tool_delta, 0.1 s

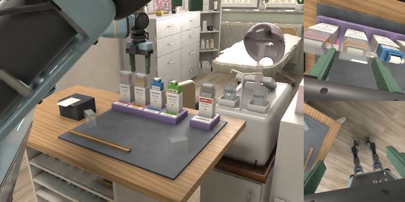R 56 28 528, 0 100 0, 17 0 -99, 110. L -61 339 1220, 0 100 0, 83 0 -56, 66. Base. Camera 534, -1 37 93, 100 4 0

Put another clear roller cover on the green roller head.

R500500500 L480491499500500504500 B500500500
